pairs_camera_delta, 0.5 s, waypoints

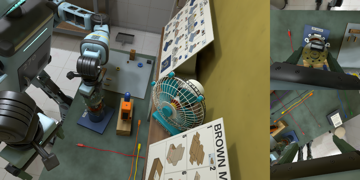R -237 169 495, -9 59 80, -45 69 -56, 110. L -193 33 873, -9 59 80, 37 -73 57, 75. Base. Camera 943, 9 -59 -81

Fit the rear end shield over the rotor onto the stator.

R: position x=+0 y=+0 z=+0 | L: position x=-3 y=+15 z=+22 rotation rx=+0.0 ry=-0.3 rz=+0.3 grip=-5
